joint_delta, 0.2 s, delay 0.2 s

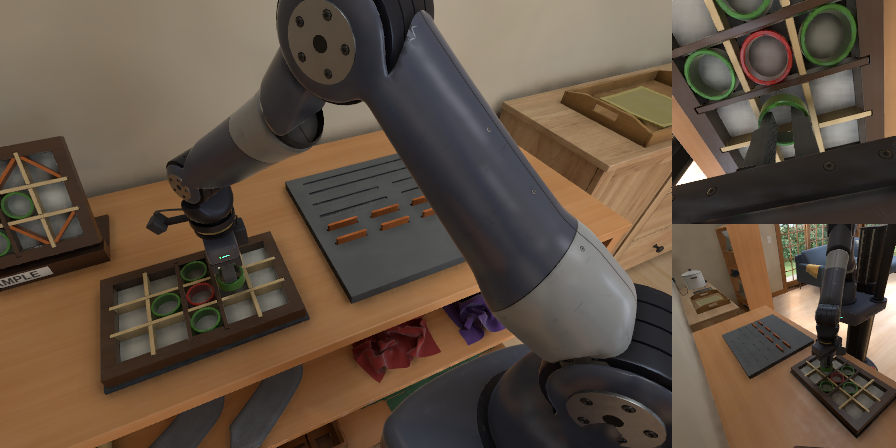R joints -34 55 73 0 52 -56, 499 292 56, 0 0 -100, 100 0 0, 18. Torso joints 524. Base. Camera 6 302 605, 67 -30 -68, -41 -91 0

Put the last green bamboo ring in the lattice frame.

R500503500501496499507 B500500500
